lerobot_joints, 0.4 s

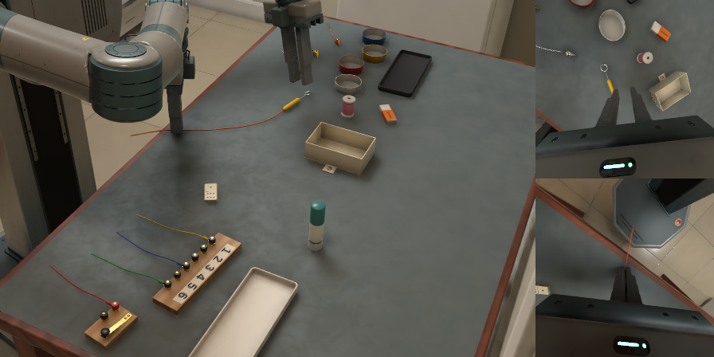R joints 93 1 -99 130 86 -81 91, 318 63 795, 0 0 -100, -62 79 0, 1. L joints 106 66 -104 139 81 -77 153, 474 289 864, 25 -8 -96, 95 -18 26, 27. Torso joints 577. Camera 1187 -805 1653, -45 63 -63, 80 60 1
{"right_j1.pos": 93.0, "right_j2.pos": 1.3, "right_j3.pos": -99.2, "right_j4.pos": 130.4, "right_j5.pos": 86.2, "right_j6.pos": -81.2, "right_j7.pos": 90.9, "right_grip.pos": 1, "left_j1.pos": 105.6, "left_j2.pos": 65.7, "left_j3.pos": -103.9, "left_j4.pos": 138.6, "left_j5.pos": 81.4, "left_j6.pos": -76.8, "left_j7.pos": 153.0, "left_grip.pos": 21, "t1.pos": 576.8}

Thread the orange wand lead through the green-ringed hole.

{"right_j1.pos": 96.8, "right_j2.pos": 0.1, "right_j3.pos": -94.2, "right_j4.pos": 127.7, "right_j5.pos": 93.8, "right_j6.pos": -83.0, "right_j7.pos": 65.5, "right_grip.pos": 2, "left_j1.pos": 104.7, "left_j2.pos": 69.6, "left_j3.pos": -105.0, "left_j4.pos": 141.7, "left_j5.pos": 73.3, "left_j6.pos": -70.6, "left_j7.pos": 149.8, "left_grip.pos": 16, "t1.pos": 577.4}
